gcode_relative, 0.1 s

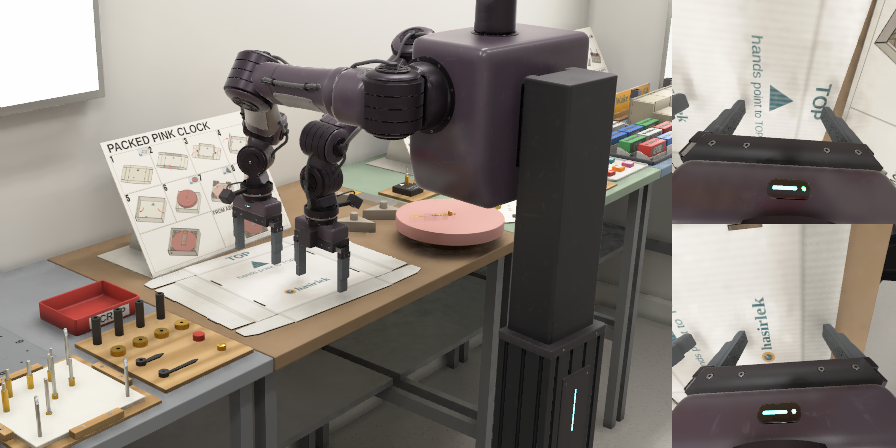R 376 108 30, 0 0 -100, -100 -4 0, 110. L 577 113 30, 0 0 -100, 100 4 0, 110. Base. Camera -1012 1343 802, 69 -64 -33, -67 -74 1

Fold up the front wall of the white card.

T1 G91 G1 X-0.5 Y-0.1 Z-5.1
T2 G91 G1 X-0.4 Y0.0 Z-5.0
